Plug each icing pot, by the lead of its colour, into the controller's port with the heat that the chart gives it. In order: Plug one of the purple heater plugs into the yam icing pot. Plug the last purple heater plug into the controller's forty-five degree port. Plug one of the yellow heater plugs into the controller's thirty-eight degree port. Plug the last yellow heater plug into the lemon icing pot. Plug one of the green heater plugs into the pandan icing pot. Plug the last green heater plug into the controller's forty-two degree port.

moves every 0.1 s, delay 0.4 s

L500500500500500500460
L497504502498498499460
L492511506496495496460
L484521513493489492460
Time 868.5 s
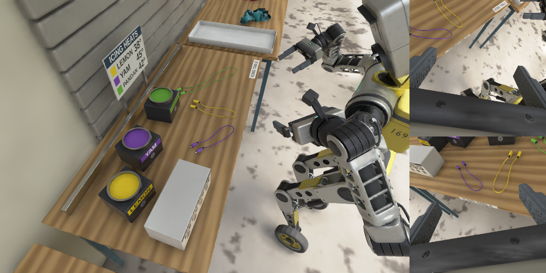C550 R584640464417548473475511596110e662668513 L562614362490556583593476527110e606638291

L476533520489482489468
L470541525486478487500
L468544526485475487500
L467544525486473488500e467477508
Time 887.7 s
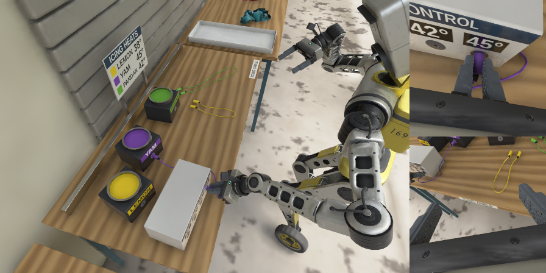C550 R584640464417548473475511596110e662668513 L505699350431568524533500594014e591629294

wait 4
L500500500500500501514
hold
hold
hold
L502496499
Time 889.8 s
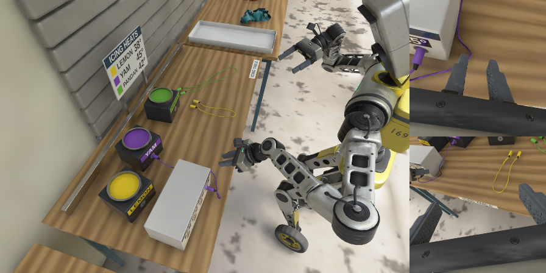C550 R584640464417548473475511596110e662668513 L517684378430567524533500595028e577631301

Re500499500 L518489555e458497562
L518489555
L518488555
L518489556
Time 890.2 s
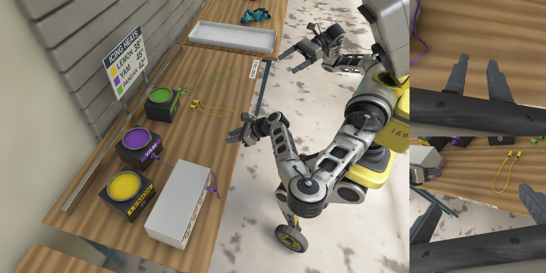C550 R584640464417548473475511596110e662668513 L525679403430567524533500595028e554633321

Re500499500 L518489556e489494567
L518489554e496494565
L518489552e502494560
L515491544
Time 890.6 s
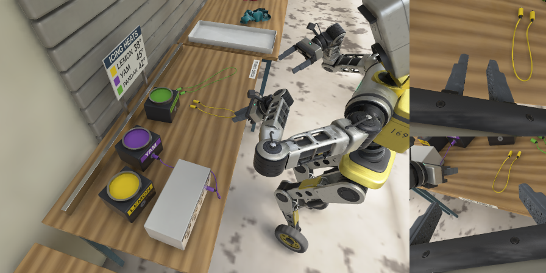C550 R584640464417548473475511596110e662668513 L532674427430567524532500595028e542631351

L510494531
L505496517
L502498507
hold
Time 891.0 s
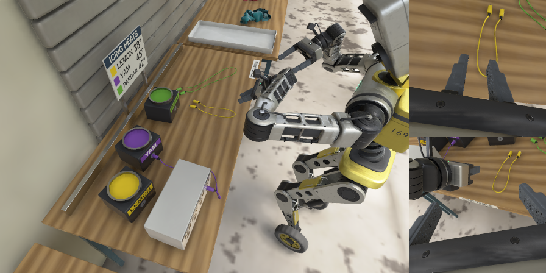C550 R584640464417548473475511596110e662668513 L540669452430567524532501595028e542629377

hold
hold
B503500504
B513500516
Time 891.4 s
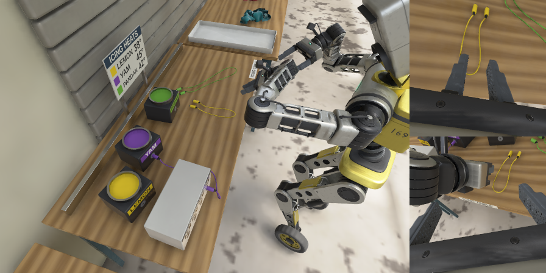C550 R584640464417548473475511596110e662668513 L541668456430567524533500595028e543628381

B528501532
L498502500500500499500 B542502548
R497501500 B552503559
L499501499 B557503566
B558503568
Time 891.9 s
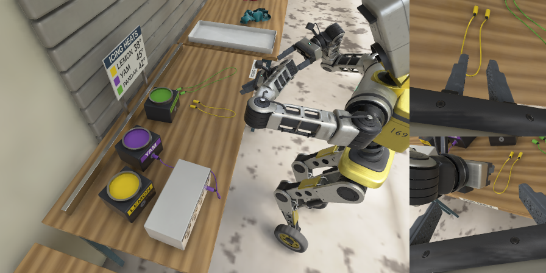C550 R580640464418548470472511595110e653668517 L537667454429567522530500595028e539628379

B556503565
B549503557
B538502545
B525501530
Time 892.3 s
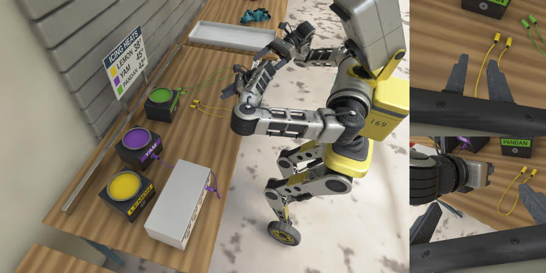C550 R550640460425548456455511589110e610668526 L510668444427568509512500599028e525628369

B511501514
R502499501 L501499501
hold
hold
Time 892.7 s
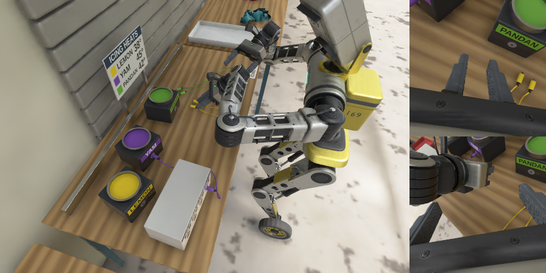C550 R525640453433549444441511580110e579668528 L488668430427568497496500600028e517628360

hold
hold
hold
R497503502505498501460
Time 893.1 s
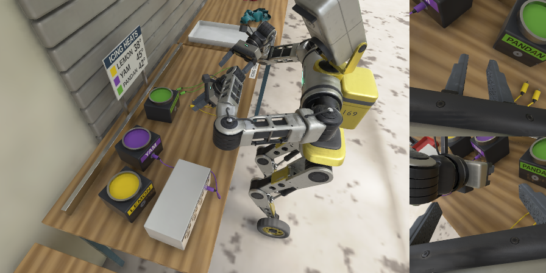C550 R524640452433548443440511580110e578668527 L487668429426568496495500600028e517628360

R492506504511495503460
R486510508519490504460
R481515511527485506460
R478517513531482506477
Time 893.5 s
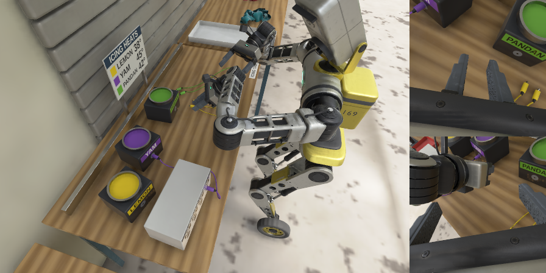C550 R523640453434550444439508579090e578667528 L487668429426568496495500600028e517629360

R477518514532480506500
R477517514531477505500
R477518514531475503500 L500501501
R478517514530474502500 L503504506500502500500
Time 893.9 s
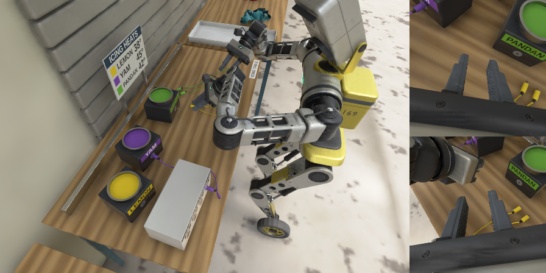C550 R514647457441566453423472558026e575660530 L487668429426568496495500600028e516628360

R478517514529473502500 L506509514500505500500
R478517514527472500500 L511515527500508500500
R477517515526471499500 L516522537500511500500
R477517515525470497500 L519526543500514501500
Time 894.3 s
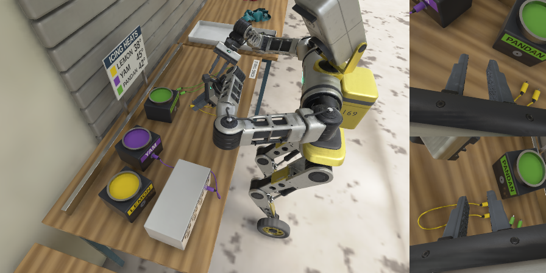C550 R505654463451580465413453515026e569651529 L487669430426568497496500600028e516629360

R478516514524469496500 L520527545500514501500
R478516514522468495500 L520527544501514501500e502512530
R478516514520467493500 L519524541501513501500
R479515514519468492500 L514518530500510501500
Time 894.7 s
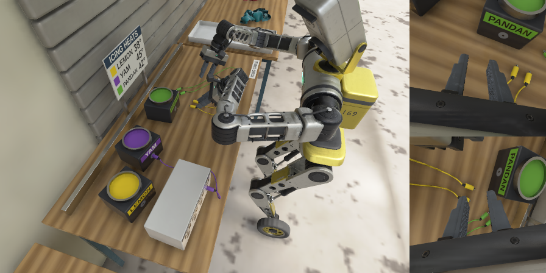C550 R494662470466593482420462453026e562643524 L494679447427567510514500599028e516634371

R480513513517470492500 L509512519500506501500
R485510509512477494500 L504505509501503501500
R491506506507486496500
R496503503503493498500
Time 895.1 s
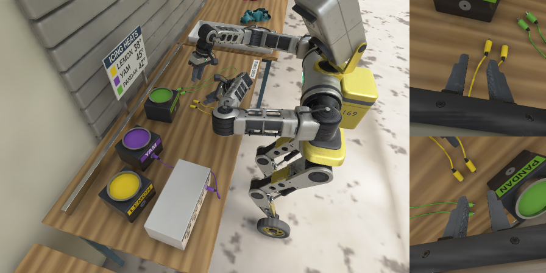C550 R485669476482598498451489414026e555636514 L501688462428566522530501595028e517639383

hold
hold
hold
L494504502
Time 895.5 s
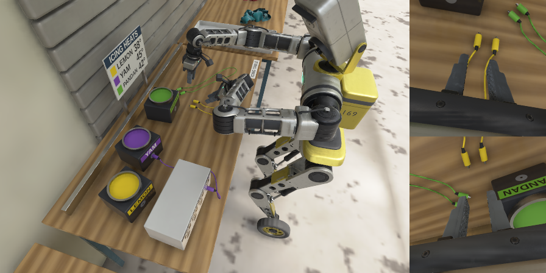C550 R481672478487599504467500406026e551633507 L502689464428565524532500595028e517640384

L487510505
L479518508
L474523510500501499500
L471524511
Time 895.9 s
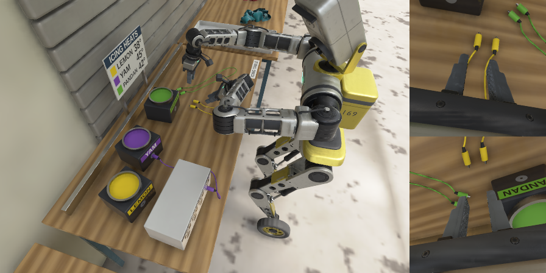C550 R481671478487599504468500405026e551633507 L501689464428565524532500595028e517640384

L472523510
L479519508
L487515505
L492511504
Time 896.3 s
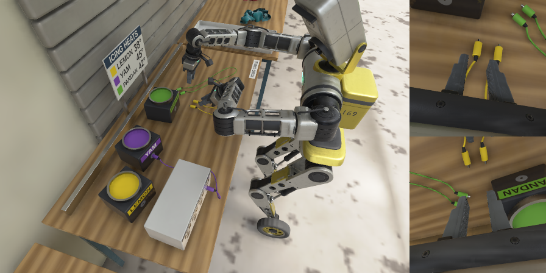C550 R481672478487599504467500405026e551633507 L490698468429566524532500595028e518645386

L494510502
L497506501
hold
hold
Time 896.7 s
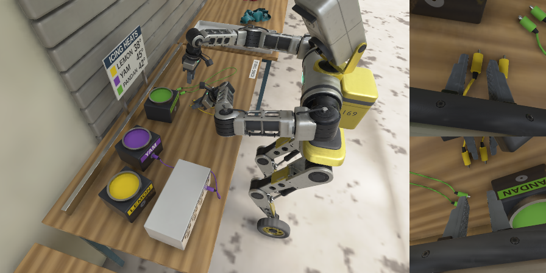C550 R481672478487599504467500405026e551633507 L483705470429566524532500595028e519648388

hold
L500500500500500500473
hold
hold
hold
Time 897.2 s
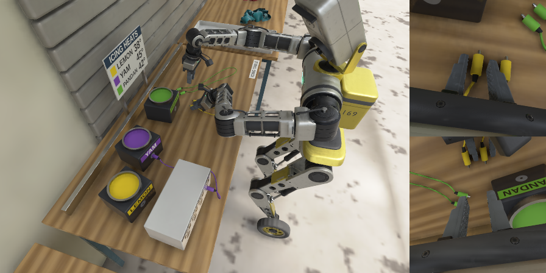C550 R481672478487599504467500405026e551633507 L482707471429566525532500595028e520649389

L500495499
L500487499e497489498
L498480490500504500500
L496476473499510499500
R501504500 L494478459498514498500
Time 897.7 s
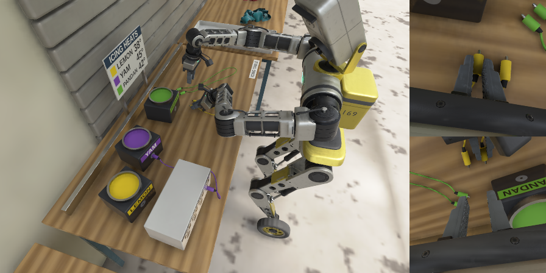C550 R481672478487599504467500405026e551633507 L482707471429566524532500595014e520649388

R505511500 L493484452499517498500
R510522502 L495491457499516499500e502482442
R515534503 L497495469499511499500e505488458
R516536504e511525515 L499497483500506499500e504494477
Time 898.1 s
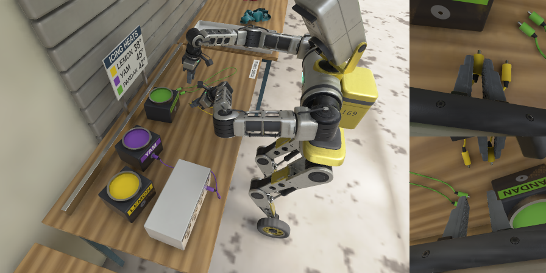C550 R481672478487599504467500405026e552633508 L481698463432567531541500591014e516641373

R513528503500501500500 L499500493500503500500
R508516501
hold
R501501501 L500500500
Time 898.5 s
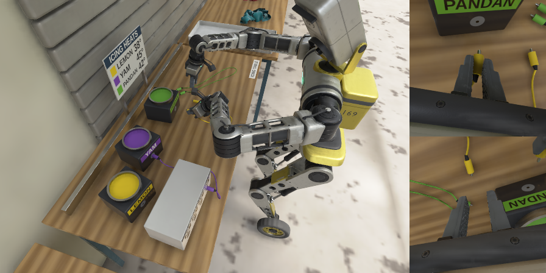C550 R486683479487599504467500405026e555641514 L480694447440568542558501581014e518636354

R500500500
hold
R499504500
R499511501500499500500
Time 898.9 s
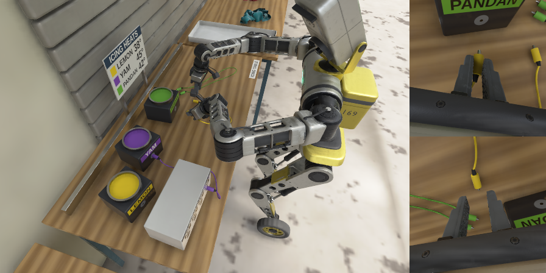C550 R489689479487599505467500406026e557644515 L480694446441568543560501580014e518635354

R498522502
R497533503501498499500
R496535503
R497528502500499500500
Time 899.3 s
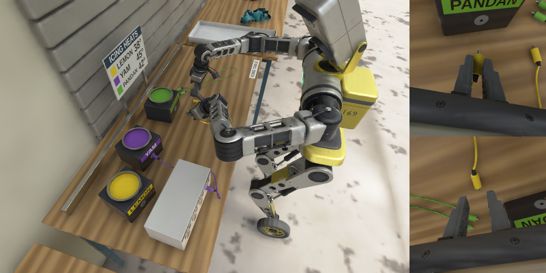C550 R489690479487599504467500406026e557645515 L480694446441568543560501580014e518635354

R498520501
R499515500
R499509500
R500504500
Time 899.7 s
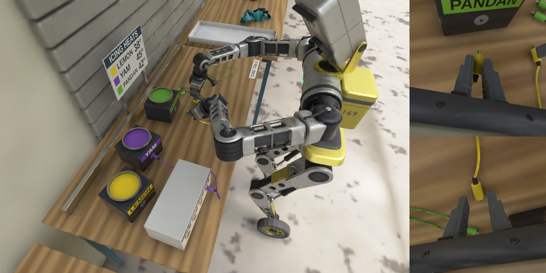C550 R487703480488599505469501405026e557650513 L480694446441568543560501580014e518635354

hold
hold
hold
R500500500500500500473
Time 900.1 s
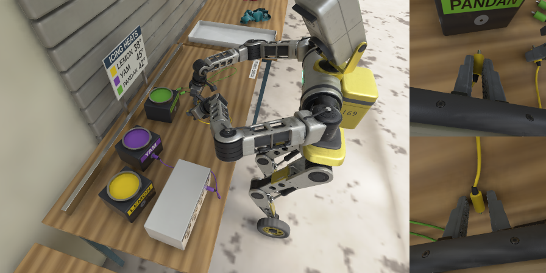C550 R487708481487599505469501405026e557652513 L480694446441568543560501580014e518635354

hold
hold
hold
R500496500 L501498500500501500500
